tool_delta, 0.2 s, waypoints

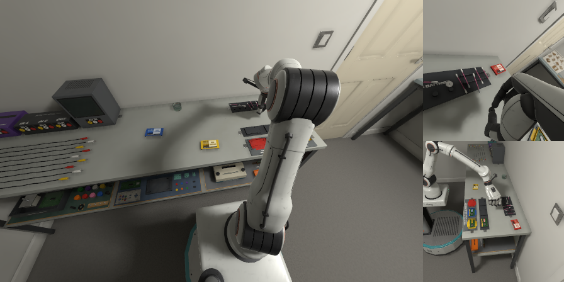R 319 583 700, -2 100 -6, 74 5 67, 3, tips 24 49 155, 26 82 157, 9 64 89, -14 61 80, -31 59 73. Base. Camera 636, 0 78 63, 100 0 0

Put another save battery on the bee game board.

R455508498503499481497t501505497i501495498m500499501r500500499l501500501 B500500500
